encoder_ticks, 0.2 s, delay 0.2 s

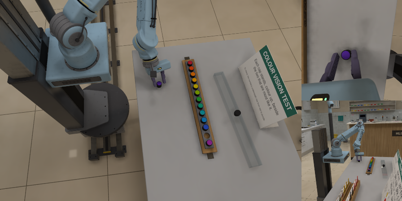R joints -32 58 -65 143 -45 -26 -54, 390 -202 25, 15 -56 -81, -97 -24 0, 33. Torso joints 523. Base. Camera 320 -659 837, 4 42 -91, 99 -13 -2
1680,2704,1309,3670,1540,1748,1432,33,523,0,0,2048

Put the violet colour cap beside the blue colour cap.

1680,2704,1309,3670,1540,1747,1431,0,523,0,0,2048
